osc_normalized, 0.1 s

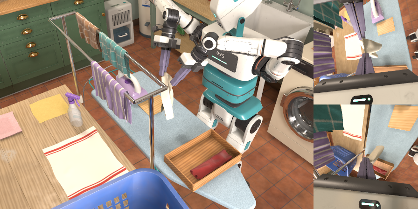R 464 -74 1230, 43 27 -86, -90 8 -43, 2. L 468 10 1228, 35 -40 -84, -90 8 -42, 2. Base. Camera 1276 843 2102, -49 -58 -66, -76 65 -1

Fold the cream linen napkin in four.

[0.000, 0.000, 0.000, 0.000, 0.000, 0.000, 0.95, 0.000, 0.000, 0.000, 0.000, 0.000, 0.000, 0.53, 0.000, 0.000, 0.000]
